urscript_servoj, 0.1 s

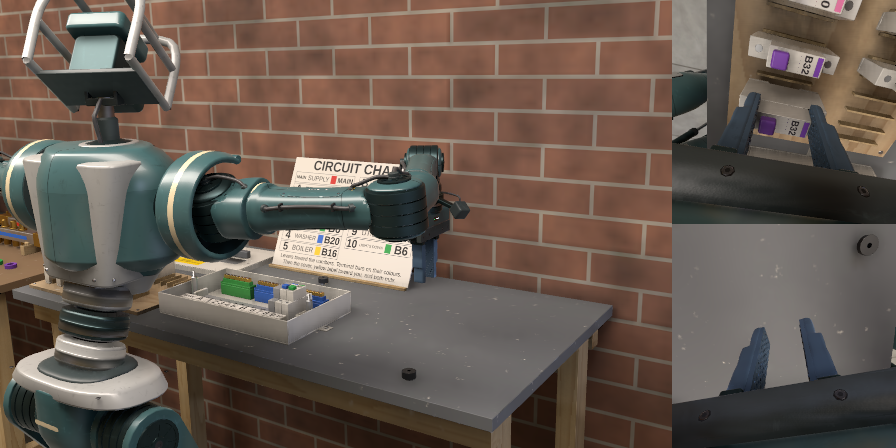R joints 117 83 -112 109 -86 94 -65, 382 -426 144, 0 0 -100, -100 0 0, 30. L joints 83 83 -89 136 -95 87 -38, 301 309 82, 0 1 -100, 100 -1 0, 44. Torso joints 409. Base. Camera -846 -1101 569, 79 57 -23, 57 -82 -3
servoj([2.0428, 1.4538, -1.9577, 1.8990, -1.4953, 1.6334, -1.1311]) # right
rq_move(186) # right
servoj([1.4499, 1.4544, -1.5448, 2.3774, -1.6503, 1.5214, -0.6585]) # left
rq_move(153) # left
set_torso([0.409])
set_base([0.000, 0.000, 0.0000])

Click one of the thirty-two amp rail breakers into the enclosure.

servoj([1.5427, 1.4479, -1.4375, 2.3696, -1.4909, 1.6500, -0.6585]) # left
rq_move(172) # left
